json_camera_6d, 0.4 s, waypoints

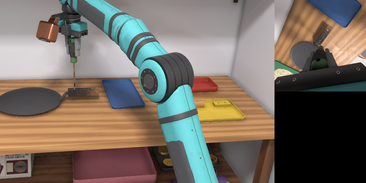R -247 -153 1321, -4 90 43, 85 26 -45, 32. Camera 636, 6 -91 -42
{"arm": {"position": [-0.247, -0.153, 1.321], "rotation": [0.519, -0.353, 0.779, 0.854, 0.256, -0.453], "gripper": 0.032}}

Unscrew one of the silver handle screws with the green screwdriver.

{"arm": {"position": [-0.247, -0.154, 1.322], "rotation": [0.999, 0.039, -0.004, -0.020, 0.414, -0.910], "gripper": 0.022}}
